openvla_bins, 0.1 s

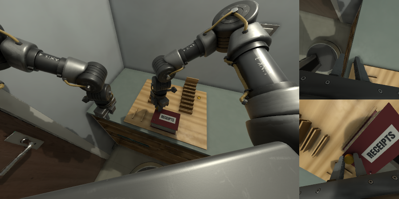R 53 53 622, 0 63 78, 55 65 -53, 23. L -230 90 572, -13 58 80, 33 -74 59, 26. Base. Camera 612, 0 -63 -78

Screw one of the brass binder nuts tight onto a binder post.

128 128 128 128 143 147 0 128 128 128 128 128 128 60 128 128 128
